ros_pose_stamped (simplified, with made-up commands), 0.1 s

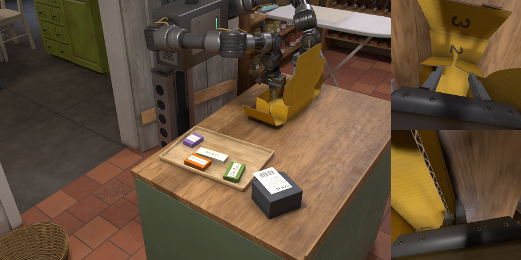R 478 61 19, 0 19 -98, -100 0 0, 3. L 567 144 91, -9 -2 -100, 100 -5 -9, 61. Base. Camera 1314 -1429 920, -56 63 -54, 76 65 -4
right_pose: {position: {x: 0.4776, y: 0.0608, z: 0.0194}, orientation: {x: -0.703, y: 0.704, z: 0.067, w: 0.069}}
right_gripper: {position: 0.0027}
left_pose: {position: {x: 0.5670, y: 0.1438, z: 0.0905}, orientation: {x: -0.723, y: -0.689, z: 0.037, w: 0.024}}
left_gripper: {position: 0.0614}
base: {forward: 0.0000, left: 0.0000, turn_left: 0.000}

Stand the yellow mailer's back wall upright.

right_pose: {position: {x: 0.4798, y: 0.0611, z: 0.0103}, orientation: {x: -0.704, y: 0.704, z: 0.068, w: 0.066}}
right_gripper: {position: 0.0002}
left_pose: {position: {x: 0.5611, y: 0.1459, z: 0.0770}, orientation: {x: -0.721, y: -0.693, z: 0.018, w: -0.014}}
base: {forward: 0.0002, left: 0.0000, turn_left: 0.000}
